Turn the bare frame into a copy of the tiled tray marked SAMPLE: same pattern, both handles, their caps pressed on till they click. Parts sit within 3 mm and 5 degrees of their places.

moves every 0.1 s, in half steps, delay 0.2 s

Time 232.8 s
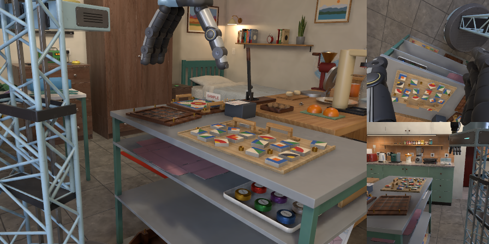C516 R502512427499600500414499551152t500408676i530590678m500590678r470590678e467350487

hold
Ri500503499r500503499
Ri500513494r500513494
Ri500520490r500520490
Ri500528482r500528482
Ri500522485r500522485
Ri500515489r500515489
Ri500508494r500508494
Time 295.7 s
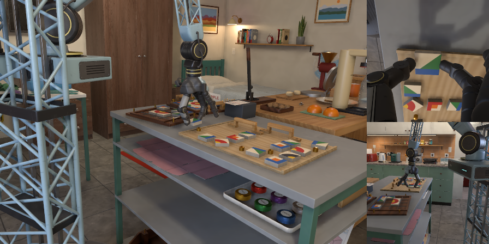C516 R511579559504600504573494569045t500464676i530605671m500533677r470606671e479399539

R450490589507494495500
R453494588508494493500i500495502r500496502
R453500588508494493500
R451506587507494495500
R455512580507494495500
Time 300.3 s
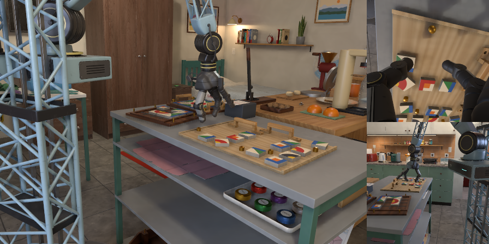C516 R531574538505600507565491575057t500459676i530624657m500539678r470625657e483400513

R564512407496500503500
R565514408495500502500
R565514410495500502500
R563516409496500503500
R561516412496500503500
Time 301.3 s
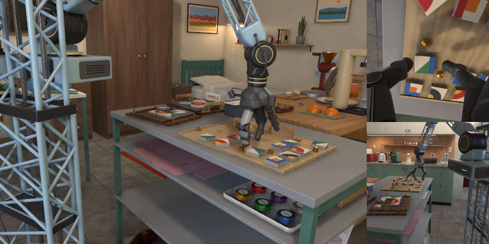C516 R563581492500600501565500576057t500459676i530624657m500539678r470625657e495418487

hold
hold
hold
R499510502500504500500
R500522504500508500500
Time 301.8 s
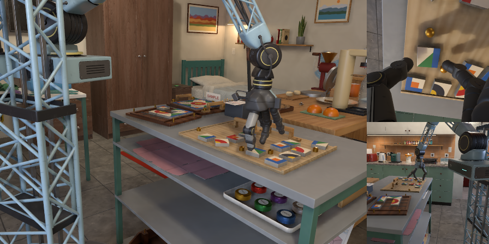C516 R564582490500600500565500576057t500459676i530624657m500539678r470625657e495419487

R500530504500506500500
R499530502t500502500m500499501
R497520501t500506500m500496501
R500508500m500495500
Rm500494500
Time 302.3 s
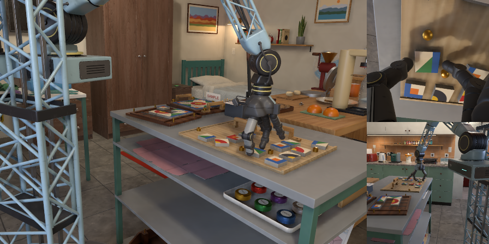C516 R564589490500600500568500573056t500460676i530624657m500539678r470625657e498423488

Rt500506500m500494500
Rm500499500
Rt500503499i500499500m500496499r500499501
Rt500505498i500497503m500491497r500496503
R500500500t500508497i500493506m500486496r500492507
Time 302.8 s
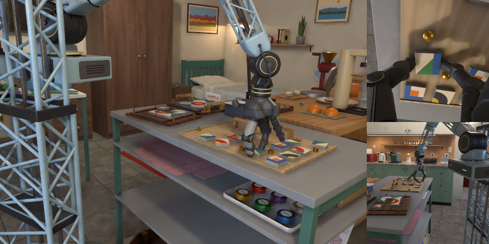C516 R564589490500600500568500573047t500464676i530624657m500535679r470625657e498423488

R500492500t500508498i500492506m500487497
R498482504i500491507r500492506
R493474510i500492506r500492506
R485472524r500492506
R475474546i500499501r500492505
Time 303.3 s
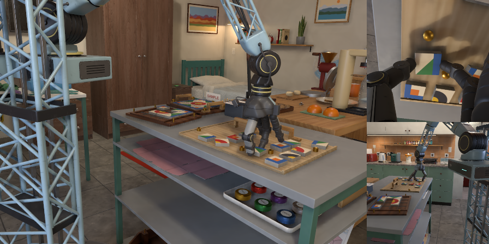C516 R564586491500600500568500574045t500465676i530611668m500533678r470615665e497421489

R465474570503500499500
R453476586504500497500
R448478592r500495503
R448482597503500499500i500499500r500493503e481466549
R450488598504500497500e482472547
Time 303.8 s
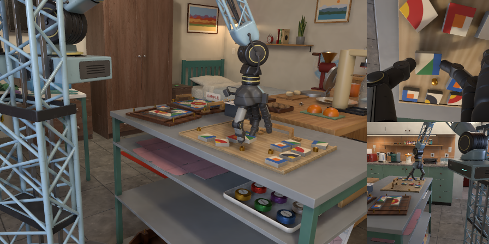C516 R555580507502600502568498573045t500465676i530608670m500533678r470606671e492411500

R448490597504498497500
R447490599504498497500i500495503r500495502
R447492599i500493504
R448494597503500499500
R449494595505500498500
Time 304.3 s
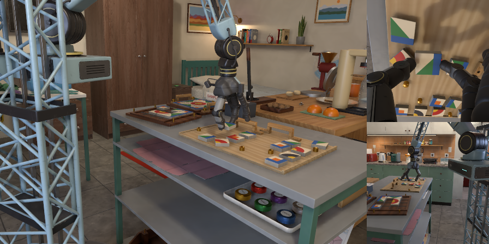C516 R541576534505600504567494574045t500465676i530605672m500533678r470597675e487403516

R448496597
R448496597504498497500i500498501
R447498599504498497500
R446500596
R449500595504500497500
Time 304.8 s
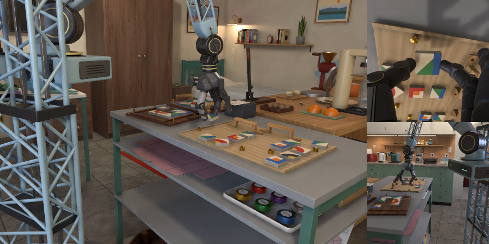C516 R527575560507600507567490574045t500465676i530600675m500533678r470595676e481400534

R448500597504498497500
R447500599505498498500
R448500597
R449502595504500497500
R448504597504500497500
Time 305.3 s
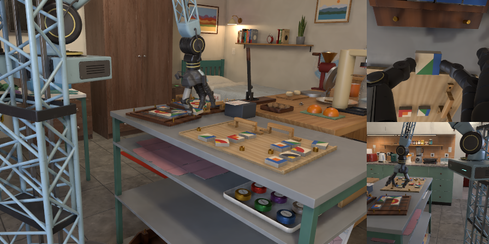C516 R513575587509599510566487574045t500465676i530599675m500533678r470595676e473399554

R445504598504498497500
R448504597504498497500
R448506597504500497500
R448510597504500497500
R450510593504498497500
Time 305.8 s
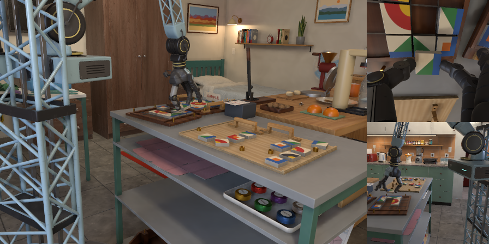C516 R499577613511599513565483574045t500465676i530599675m500533678r470595676e461401575

R453510586504498497500
R460510574504500497500
R470510552
R483506532
hold
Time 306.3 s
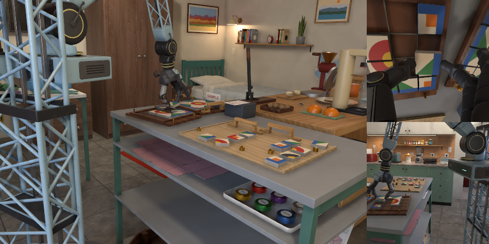C516 R487580636513598515565480574045t500465676i530599675m500533678r470595676e450405591

R499500502
hold
hold
R498506499501500498500
R499512497
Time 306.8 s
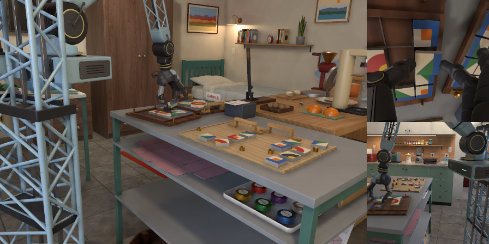C516 R486580639513598516565480574045t500465676i530599675m500533678r470595676e449405592

R498516499
R498514499
R500510500
R500506500t500506499i500499500m500491498
R501504498t500502500m500497500
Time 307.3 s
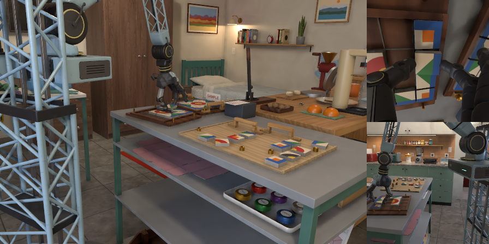C516 R486584639514598516565479573045t500465676i530599675m500533678r470595676e450408594

Rt500499500i500501500m500501500
R500500500i500501500
Rt500499500m500501500
Rt500499500
Rt500496500i500509494m500504500r500511494
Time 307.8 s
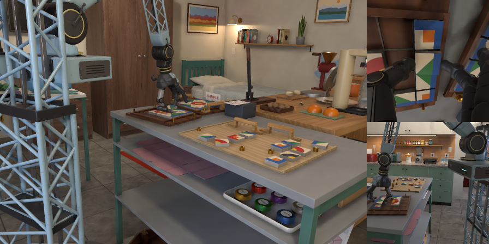C516 R486585639514598516565479573048t500463676i530599675m500535678r470595676e450408594

Ri500514491r500520489
Rt500496500i500516490r500520489
R499498497i500516489r500515490
R505490487500502500500i500512491m500501500r500512491
R513478471499506502500i500508493r500509493
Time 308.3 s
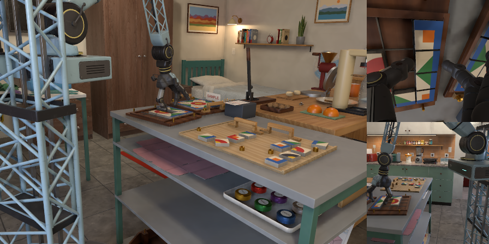C516 R486584639514598516565479573056t500460676i530616664m500538678r470615665e450408594

R523470444498512504500r500506495
R532468424498516504500r500502498
R539470412498518504500i500504496
R543476403496520503500r500503497
R543482398495520504500
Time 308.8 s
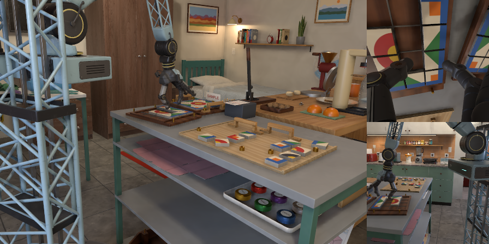C516 R492577623513598513573481566056t500459676i530621660m500539678r470622660e454401582

R543486398495520504500
R543490398495520504500
R543494398495522504500
R545498399497522505500
R545500399497520505500
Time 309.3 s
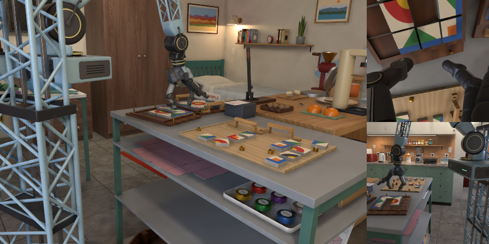C516 R504574595512599508585486551057t500459676i530622660m500539678r470622659e462396566

R543502398497520505500
R542504400496520503500
R543506398496520503500
R543508398497522505500
R545508399497522505500
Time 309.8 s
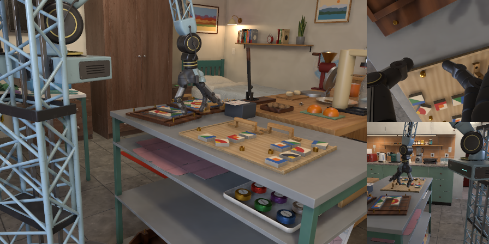C516 R516574567509600504594491534057t500459676i530622660m500539678r470622659e472396549

R545510399498520504500
R543512398498520504500
R544514397499520506500
R543516398499520506500
R542516400498522504500
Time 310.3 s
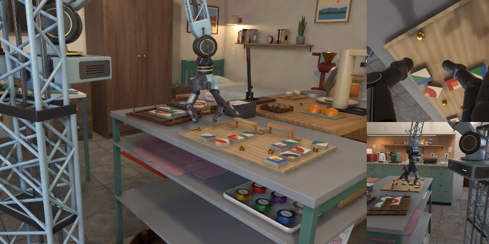C516 R527578539504600501599496515057t500459676i530622660m500539678r470622659e482400532

R539514407498520504500
R535514419498516504500
R528514440499512502500
R519510460500508500500
R506504480500504500500
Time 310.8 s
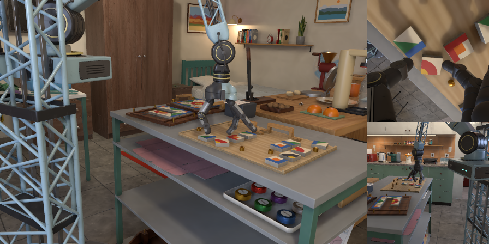C516 R537582516500600500600500498057t500459676i530622660m500539678r470622659e489406519

R501500494
hold
hold
R500510500
R503520499
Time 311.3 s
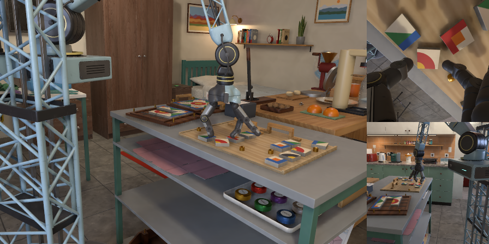C516 R538582514500600500600500496057t500459676i530622660m500539678r470622659e490407517

R503526499
R500526500t500502500i500503497m500498500r500503497
R497518501t500505500m500495500
R499508502
Rt500505500m500495500r500503497
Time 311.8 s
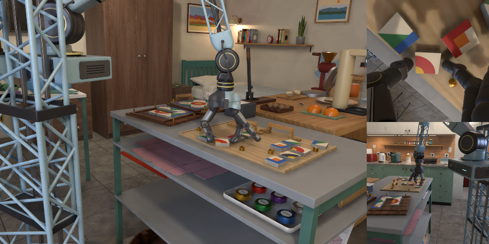C516 R538588514500600500600500496054t500460676i530621660m500537678r470622660e494411517

R500502500t500505500m500495500
Rt500501500m500499500
Rt500503500i500503497m500495499r500503497
R500500500t500505499i500499500m500490498r500499500
R500494500t500508498i500495504m500487497r500495504
R499484502i500493505r500493505
R493476512500504500500t500509498i500495504m500488497r500494504
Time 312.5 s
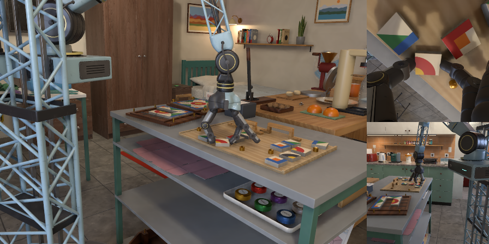C516 R539588514500600500600500496046t500464676i530616664m500533678r470616664e494411517

R485472528499506497500i500497502r500497502
R474470552499508497500i500499500r500499500
R464470571499512497500i500499501m500487497
R456474585500516496500i500496502
R454478593500518496500i500494503
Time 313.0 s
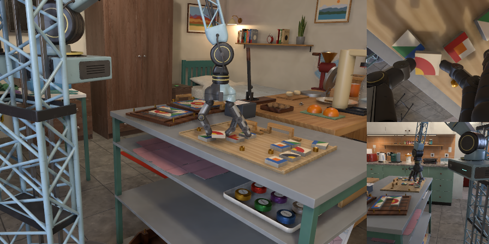C516 R533581524502600500599498490045t500464676i530609670m500533678r470604673e487404526

R453484595498516495500i500496502
R452486597498516495500i500495503e457482579
R452488597498518495500i500494503e459484571
R453490595499518497500e459488569
R452494597499516497500e457492572
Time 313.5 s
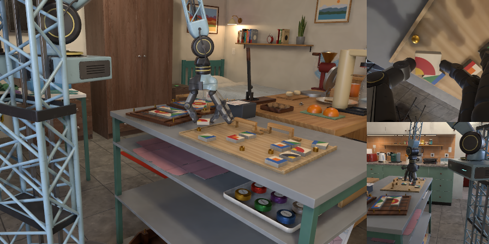C516 R521576550507600498596492473045t500464676i530601674m500533678r470602674e476398547

R452496597500516496500i500497501e453496575
R452496597498516495500e452498576
R453498595497518496500i500497501r500506496e450502575
R452502597497518496500e448506576
R452504597498518495500e447510574
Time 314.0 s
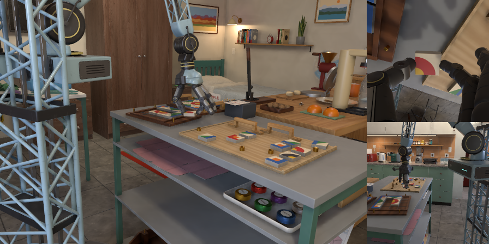C516 R509575576511599495590488458045t500464676i530595676m500533678r470602674e463397568

R452506597498518495500e450512568
R452508597497518496500e451516565
R453510595497516496500e447520569
R453512595498516495500e440524572
R455514587497516496500e443526567
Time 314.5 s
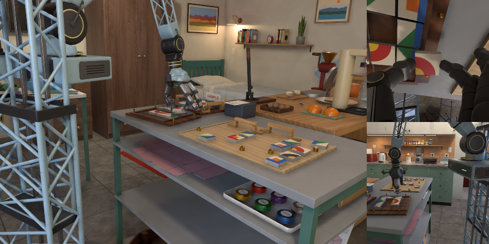C516 R496577602514599490581483445045t500464676i530594676m500533678r470603673e448401587

R463512578499514497500
R473510558499510497500
R482506538499506497500
R491504518
hold
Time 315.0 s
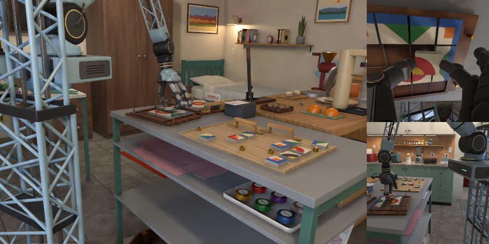C516 R487580620516598486574479436045t500464676i530594676m500533678r470603673e436407601

hold
hold
R502506501
R503512499
R503516499
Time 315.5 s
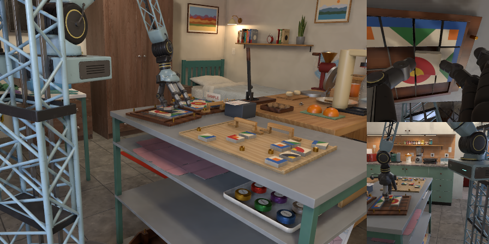C516 R487581621516598487574479436045t500464676i530594676m500533678r470603673e436408602

R500514500
R500510500499500497500
R500506500t500506499m500491498r500504498
R500504500500500500500t500502499m500497499r500501499
R501502498t500499500m500501500r500500499
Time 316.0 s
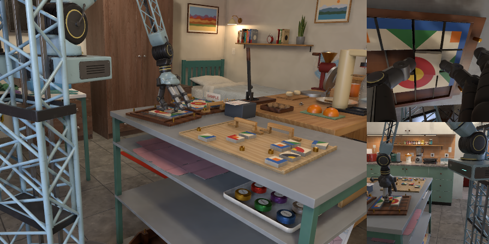C516 R487584621517598486574478436045t500464676i530594676m500533678r470603673e436410604

Rr500499501
Rt500499500m500501500r500496503
Rt500499500r500498502
Rt500497500i500510495m500503500r500507496
Rt500496500i500519489m500505500r500514490
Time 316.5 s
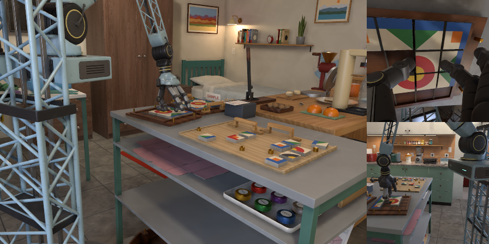C516 R487584621517598486574479436048t500463676i530594676m500535678r470602674e437411604

Ri500520488m500504500r500518487
Ri500519487r500514489
R502490496500502500500i500513490r500510492
R506476494r500506495
R520468479502508501500i500505496
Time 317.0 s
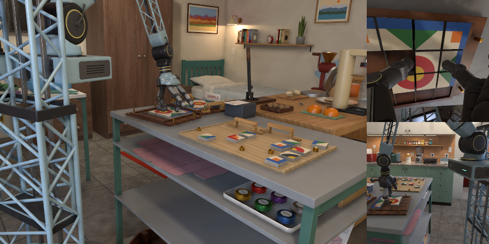C516 R488584621517598486573478436056t500460676i530619661m500539678r470621661e436410604

R540468460502516501500i500503498r500502498
R559472441501522503500r500501499
R568476428503528504500
R577480421503530504500r500502498e566484440
R580484416504530502500e569490439
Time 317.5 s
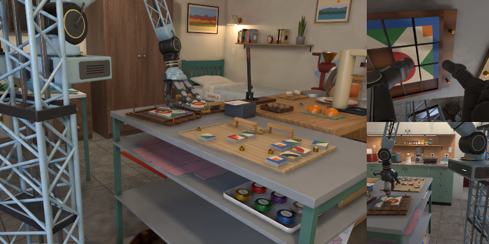C516 R499576609513598485562481424056t500459676i530625657m500539678r470623658e445404593

R580488416504532502500
R579492417504532502500
R580494418504532502500
R580496416504530502500
R580498416504530502500
